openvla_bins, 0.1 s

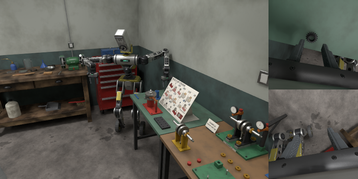R -465 -80 2075, 2 92 38, -97 -7 22, 70. L 374 -44 2116, 2 92 39, -94 15 -32, 44. Base. Camera 850, -2 -92 -39

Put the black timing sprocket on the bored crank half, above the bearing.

128 128 128 128 128 128 162 129 132 131 128 128 128 102 128 128 128
